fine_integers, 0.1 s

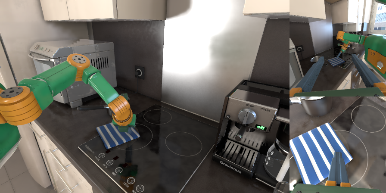R 299 -418 31, 56 -8 -83, -15 -99 -1, 0. L 345 109 306, -11 -99 -7, -99 10 6, 80. Camera -279 -457 457, 91 -5 -41, -6 -100 0
29864,-41838,3127,29586,-2286,9120,0,34457,10870,30555,12087,-12671,10557,8000

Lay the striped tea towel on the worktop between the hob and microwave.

29787,-40302,2816,29775,-1944,9074,0,34505,10841,30515,12089,-12671,10559,8000
